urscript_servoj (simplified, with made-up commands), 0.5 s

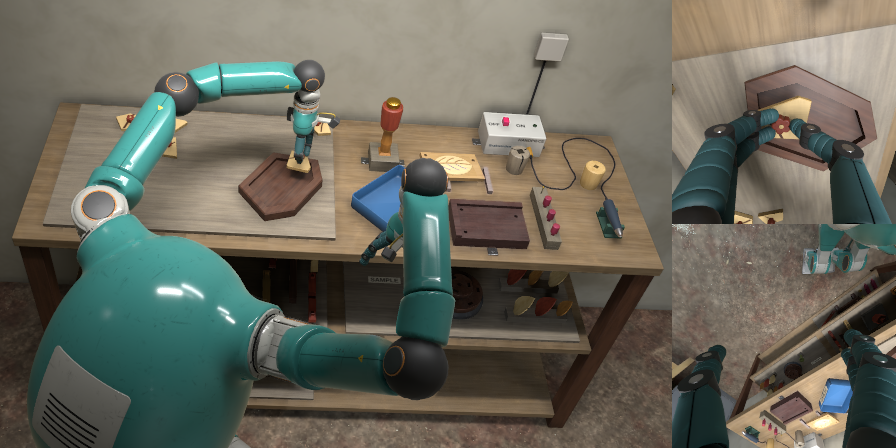R joints 68 139 0 113 -34 107 125, 290 -331 1113, 0 0 -100, 0 100 0, 126, tips 0 -75 146, 12 74 147, -12 74 147. L joints 133 48 -93 62 -70 89 -114, 639 136 895, -1 1 -100, -91 -41 1, 13, tips 0 15 146, 12 -14 146, -12 -17 147. Torso joints 335. Base. Camera -587 -667 2190, 61 33 -72, 57 -82 9
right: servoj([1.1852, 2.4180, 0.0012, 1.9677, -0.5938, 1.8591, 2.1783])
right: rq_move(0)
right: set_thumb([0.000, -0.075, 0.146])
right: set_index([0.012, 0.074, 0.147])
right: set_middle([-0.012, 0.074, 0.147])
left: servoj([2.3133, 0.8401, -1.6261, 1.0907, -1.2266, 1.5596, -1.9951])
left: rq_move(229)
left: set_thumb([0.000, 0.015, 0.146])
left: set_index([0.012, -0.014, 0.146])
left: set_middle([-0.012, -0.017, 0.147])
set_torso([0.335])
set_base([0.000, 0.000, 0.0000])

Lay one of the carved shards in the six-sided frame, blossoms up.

right: servoj([1.1863, 2.4181, 0.0012, 1.9661, -0.5929, 1.8602, 2.1778])
left: servoj([2.3016, 0.8119, -1.6580, 1.0731, -1.2152, 1.5098, -2.0605])
left: rq_move(255)
left: set_thumb([0.000, 0.011, 0.144])
left: set_index([0.012, -0.012, 0.145])
left: set_middle([-0.012, -0.013, 0.146])
set_base([0.000, 0.000, 0.0002])
